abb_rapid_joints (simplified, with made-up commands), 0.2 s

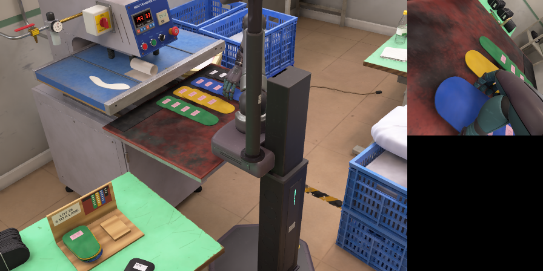R joints 52 53 5 77 19 81 -155, 406 -299 158, 6 2 -100, -14 99 1, 90, tips 16 -11 123, 21 94 125, 4 95 125, -13 93 121, -27 90 109. Torso joints 723. Base. Camera -865 1188 1296, 58 -57 -58, -72 -69 -5
MoveAbsJ [51.7,53.1,4.6,76.8,19.4,81.5,-155.4], v10, fine, tool0;
g_MoveTo 90.5;
Set_thumb [15.5,-11.0,123.4];
Set_index [21.3,94.2,125.3];
Set_middle [3.8,94.7,125.1];
Set_ring [-12.6,92.9,121.4];
Set_little [-27.1,89.6,109.1];
Set_torso [722.6];
Set_base [0.0,0.0,0.0];

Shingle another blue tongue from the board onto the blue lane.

g_MoveTo 96.0;
Set_thumb [15.4,-16.5,120.9];
Set_index [21.3,103.9,124.3];
Set_middle [3.8,105.3,124.6];
Set_ring [-12.6,102.0,120.9];
Set_little [-27.6,98.0,105.1];
Set_base [0.0,-0.1,0.0];
